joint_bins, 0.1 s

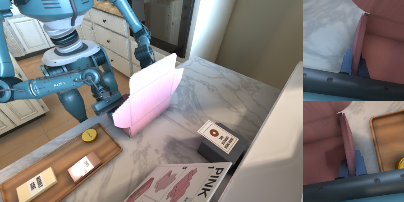R joints 23 21 -53 102 3 -78 55, 476 -85 29, 57 1 -82, 0 -100 -1, 9. L joints 18 26 -41 105 11 -79 44, 476 150 32, 50 0 -87, 0 -100 0, 9. Torso joints 465. Base. Camera 822 -264 511, -50 52 -69, 72 70 1

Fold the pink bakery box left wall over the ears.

128 128 128 128 128 128 128 0 128 128 128 128 128 128 128 0 128 128 128 128
